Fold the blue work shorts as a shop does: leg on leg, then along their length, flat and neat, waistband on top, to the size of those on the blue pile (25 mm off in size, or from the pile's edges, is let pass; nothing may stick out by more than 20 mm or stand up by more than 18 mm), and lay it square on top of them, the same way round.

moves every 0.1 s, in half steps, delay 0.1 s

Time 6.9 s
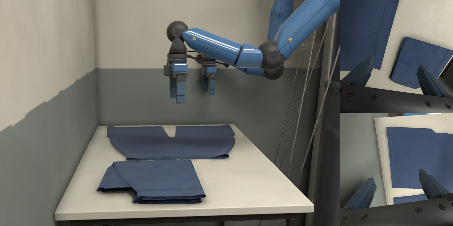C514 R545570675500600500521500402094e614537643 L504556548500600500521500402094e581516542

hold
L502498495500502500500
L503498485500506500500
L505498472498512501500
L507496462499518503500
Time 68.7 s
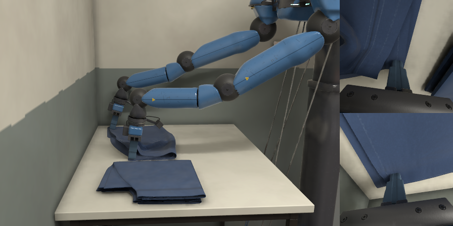C514 R426614660471596498508500400000e517530651 L462615560486599499508500400000e547544548

R501502515500500500500e504508507
R500502513
R500502513
R499502512e495486507
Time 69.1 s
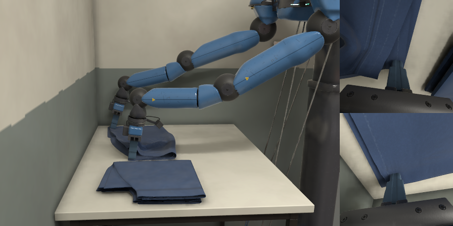C514 R426614663471596498508500400000e517529653 L462615560486599499508500400000e547544548

R500502509e498496505
R501502506e506514503
Re507514501
R499502503
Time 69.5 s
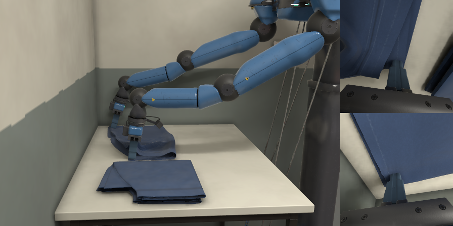C514 R426614665471596498508500400000e517529654 L462615560486599499508500400000e548544548

hold
hold
L500498500
Re502506499 L500488500
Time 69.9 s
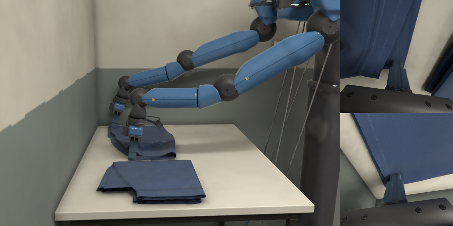C514 R426614665471596498508500400000e517529654 L462614560486599499508500400000e548544548

L498476501499500503500
L497468504500500504500
L496474505500500504500
L492484507498500505500
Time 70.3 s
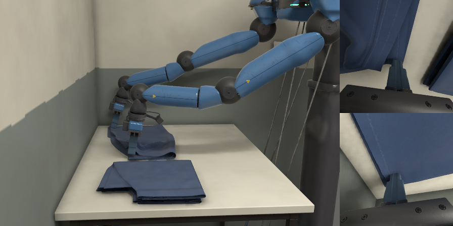C514 R426614665471596498508500400000e517529654 L461609560484599499508500400000e549547548

L487492514498500505500
L485496522500500504500
L481498528500500504500
L480500534498500505500
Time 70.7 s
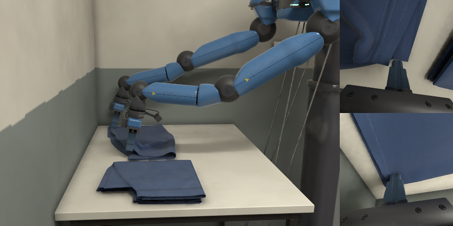C514 R426614665471596498508500400000e517529654 L458608564480598499508500400000e548545549

L481498533498500505500
L485500526500500504500
L487504518500500504500
L492508511500500504500
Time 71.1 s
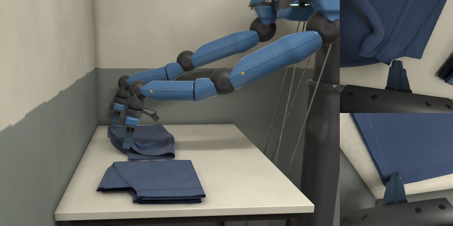C514 R426614665471596498508500400000e517529654 L454608571476597498508500400000e545538554

L497520506
L499530503501500502500
L498526501
L498520501
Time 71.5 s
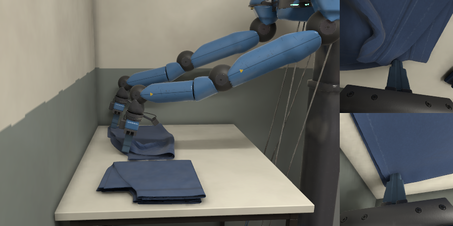C514 R426614665471596498508500400000e517529654 L454614571475597498508500400000e543536554

L498510501
hold
hold
hold
L502496495
